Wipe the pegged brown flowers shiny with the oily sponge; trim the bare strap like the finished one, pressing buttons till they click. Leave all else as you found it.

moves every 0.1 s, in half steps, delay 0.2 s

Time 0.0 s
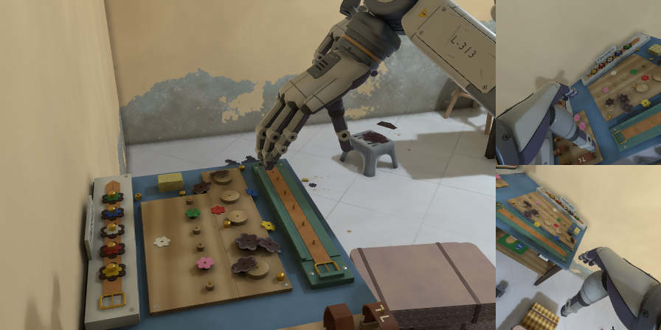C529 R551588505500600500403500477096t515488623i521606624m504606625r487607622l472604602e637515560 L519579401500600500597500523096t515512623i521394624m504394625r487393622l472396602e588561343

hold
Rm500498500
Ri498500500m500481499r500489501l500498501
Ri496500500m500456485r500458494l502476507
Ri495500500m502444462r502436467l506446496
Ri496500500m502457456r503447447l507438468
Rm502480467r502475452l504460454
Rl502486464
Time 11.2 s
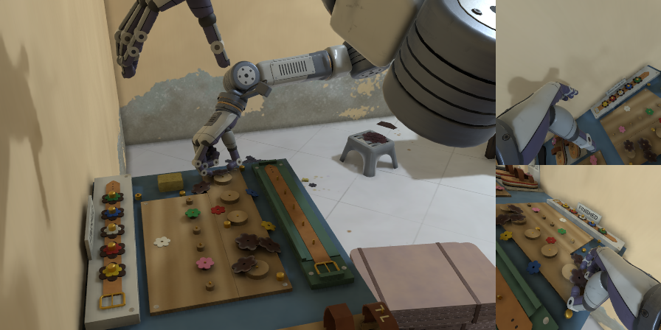C529 R483637485514594469421492440024t516520606i517574607m506544572r490540564l479539558e569590547 L477549405500600500599500514096t515512623i521394624m504394625r487393622l472396602e540531341

Rm500500497l501500498
Rm500500497r500501497l500501498
hold
R500496498m500500498l500501498
R498490498
R497488495506500503500t501504499r500501499
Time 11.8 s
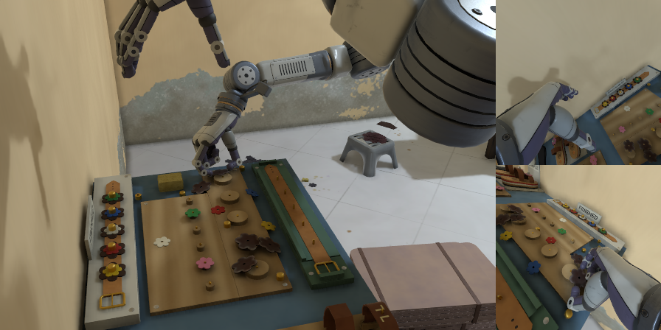C529 R483637485514594469421492440024t516520606i517574607m506544567r490541559l478541554e569590547 L477549405500600500599500514096t515512623i521394624m504394625r487393622l472396602e540531341

R495488491511500506500
R496490485521500508500
R495488483529500509500
R495488483529500509500
R496492485523500506500
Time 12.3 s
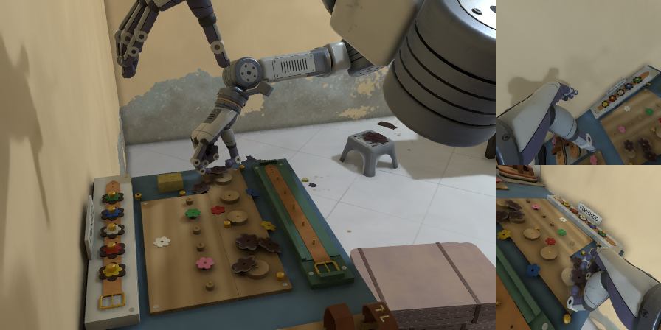C529 R482635483510598482421497439024t517520606i517574607m506544566r490541559l479541553e567589547 L477549405500600500599500514096t515512623i521394624m504394625r487393622l472396602e540531341

R498496489515500505500
R497496491510500502500
hold
R498500498
hold
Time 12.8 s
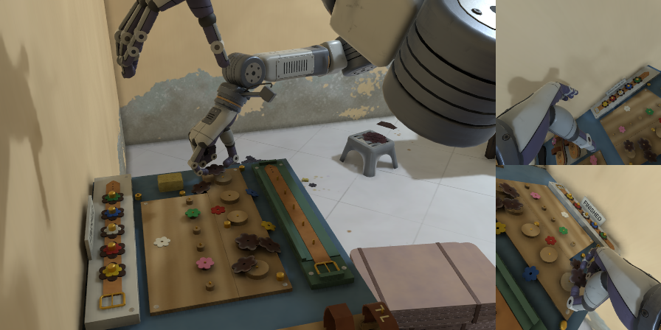C529 R481633481506600495421502439024t517520606i517574607m506544566r490542559l479541553e564588545 L477549405500600500599500514096t515512623i521394624m504394625r487393622l472396602e540531341

hold
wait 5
R511504498
R519506497
R521510497
R516512499
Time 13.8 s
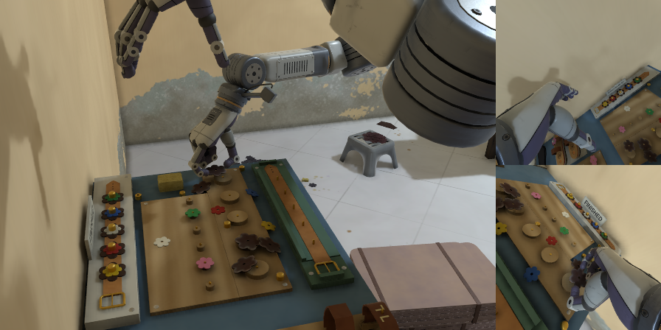C529 R483634480507600495421502439024t517520606i517574607m506544566r490542559l479541553e565588546 L477549405500600500599500514096t515512623i521394624m504394625r487393622l472396602e540531341

R512512498
R506512499
R502510500
R500506502
R498504502
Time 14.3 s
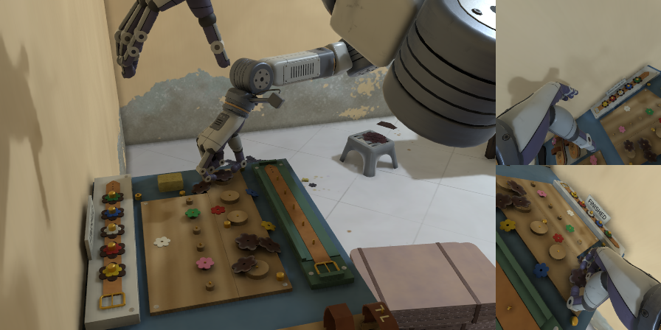C529 R485637480507600495421502439024t517520606i517574607m506544566r490542559l479541553e567589546 L477549405500600500599500514096t515512623i521394624m504394625r487393622l472396602e540531341

R498502500
R498502498
R500502498
R502502498
hold
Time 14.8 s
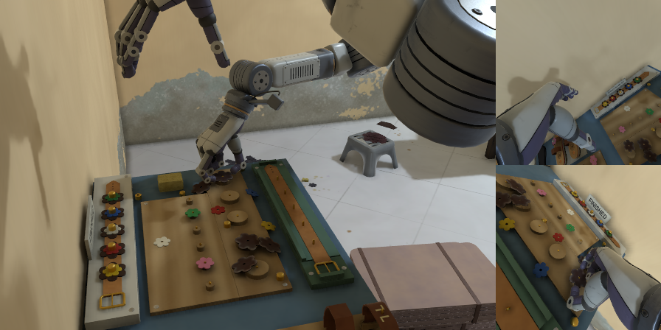C529 R485637480507600495421502439024t517520606i517574607m506544566r490542559l479541553e567589546 L477549405500600500599500514096t515512623i521394624m504394625r487393622l472396602e540531341

R502502500
hold
R500502500
hold
hold
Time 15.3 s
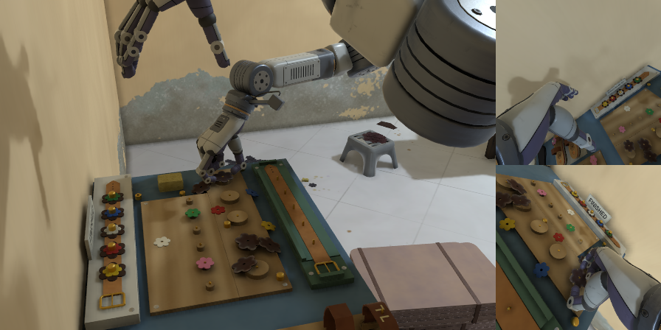C529 R485637480507600495421502439024t517520606i517574607m506544566r490542559l479541553e567589546 L477549405500600500599500514096t515512623i521394624m504394625r487393622l472396602e540531341

Rt500502500i500498500
Rt499500500i500499500
R500500500t500498500i500502500
Rt499497500i500503500
Rt499498500
Rt500498500i500501500m500500501r500500501l500500501
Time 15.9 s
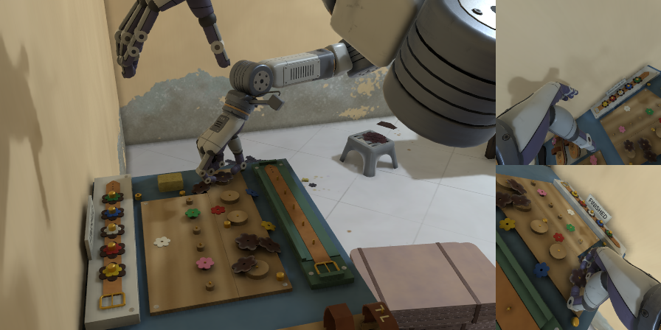C529 R485637480507600495421502439025t517519606i517575607m506544566r490542559l479541553e567589546 L477549405500600500599500514096t515512623i521394624m504394625r487393622l472396602e540531341

R500496500m500500504r500499504
R500486500m500500506l500499502
R503478492499494504500m500500506r500499504
R510472477498482510500m500500504r500500504l500500502
R520476455497470516500i499500501r500500502l500500502
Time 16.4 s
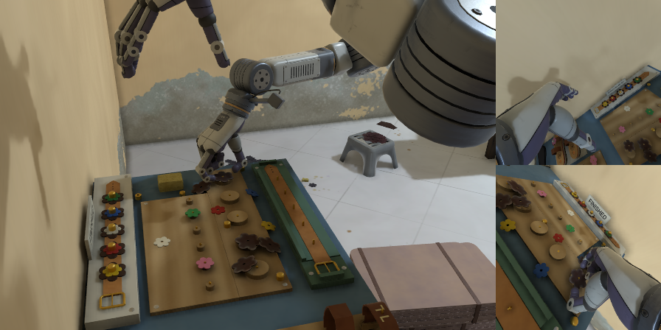C529 R485636480506600495421502439028t516517607i517577607m506544571r490540562l478540555e567589546 L477549405500600500599500514096t515512623i521394624m504394625r487393622l472396602e540531341

R529486436499462520500m500500501r500500502
R536496417498454522500l500500502
R540500403500446526500
R543502398503442529500
R546502394507442530500l501499502
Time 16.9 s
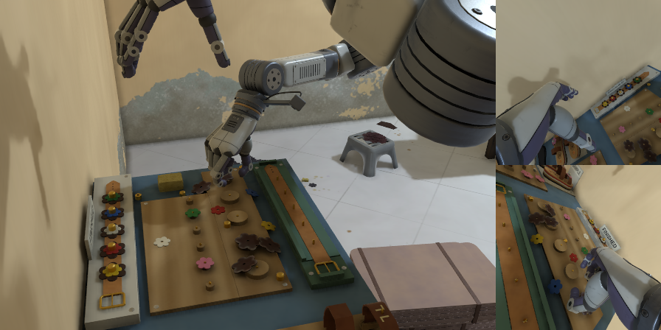C529 R491632465492600494444491418028t516517607i516577608m506544574r490540565l478540558e566590545 L477549405500600500599500514096t515512623i521394624m504394625r487393622l472396602e540531341

R544500394509442530500
R544500396511444530500
R542500404512448528500
R538502415512454526500
R529502434511464520500
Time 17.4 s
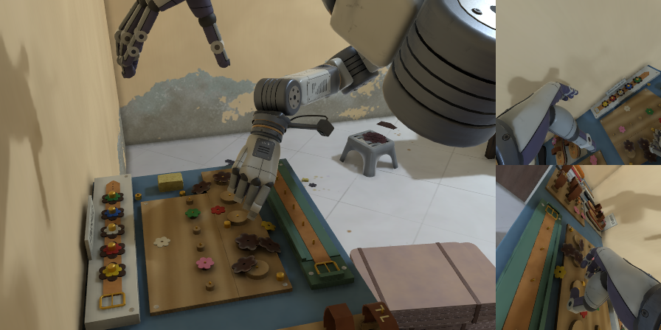C529 R501632438470595492494490401028t516517607i516577608m506544574r490540566l479539560e560595535 L477549405500600500599500514096t515512623i521394624m504394625r487393622l472396602e540531341

R523504447510472516500
R514506464506480511500
R508510479503488507500
R504508490
R503506496500498500500
